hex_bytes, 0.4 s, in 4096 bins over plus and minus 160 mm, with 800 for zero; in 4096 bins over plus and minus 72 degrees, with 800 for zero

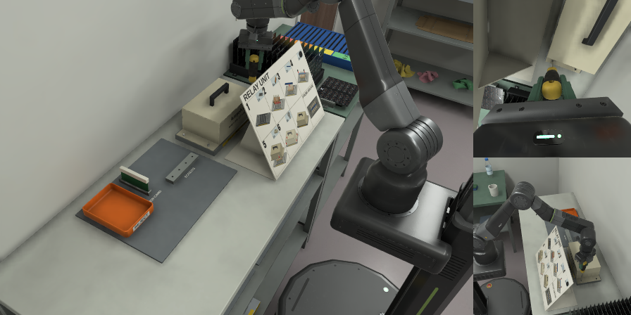R 98 737 1280, 0 100 0, -100 0 9, 31. Base. Camera 934, 4 68 74, 100 -5 0

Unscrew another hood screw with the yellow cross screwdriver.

7FC7F57C87FF7FF52DCCB800800800
